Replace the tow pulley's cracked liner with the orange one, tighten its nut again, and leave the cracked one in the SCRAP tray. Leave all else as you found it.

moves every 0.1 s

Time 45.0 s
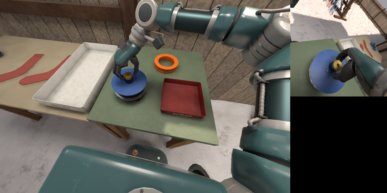C559 R482582326500600499409500458045t515517624i523577625m506577625r490540565l479539559e574529300

R498499498501555500500e520451470
R498499498501552500500e502437467
R497499497501549500500
R497500497500547501500e449415455
R497500497500545501500
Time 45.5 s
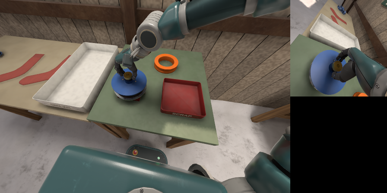C559 R482582325500600499416500553045t515517624i523577625m506577625r490540566l478539560e569496282

R498500498500545500500
R499500499500539500500
R500499500500523500500
hold
R502500501500501500500
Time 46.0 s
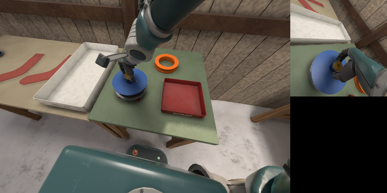C559 R483582326500600500446500584045t515517624i523577625m506577625r490540566l478539560e534475261

hold
hold
hold
R499500499
Rt500504500i500496500m500496500
R499501499500499500500t500510500i500491500m500490500e505502504
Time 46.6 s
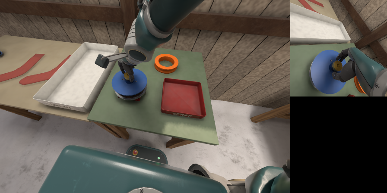C559 R483582326500600500446500584044t515517624i523576625m506576625r490540566l478539560e533475260

R499501499t500504500i500499500m500498500e507502505
R499500499500499500500t501511498i500496499m500496498r500500498l501500498
R500500498500497500500t502518495i499492498m500492496r500500497
R499500499500492500500t502522494i499490498m500489497r500500497l501500497e527507517
R499499499500484500500t502522494i499489498m500487497r500500497
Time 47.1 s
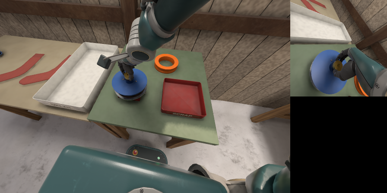C559 R483582326500600500443500582031t516526623i524571625m506572624r490540564l479539558e539477264

R499499500500473500500i499489498r500500497l501500498
R500499501501464500500t501522493m500487496r500500497l501500498
R501499502501460500500t501523493i499492498r500500497l500500498e583583553
R501498501501458500500
R500498501500457500500t498523493i498491498r500501497l500500498e531574533
